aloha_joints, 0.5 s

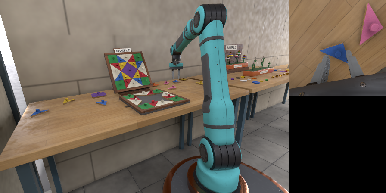R joints 35 14 95 0 71 7, 651 -412 47, 0 0 -100, 67 74 0, 36. Camera -183 603 286, 75 -60 -29, -63 -77 -4
[0.609, 0.236, 1.661, -0.001, 1.241, 0.128, 0.33]

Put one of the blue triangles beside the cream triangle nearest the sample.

[0.610, 0.248, 1.687, -0.001, 1.204, 0.127, 0.33]
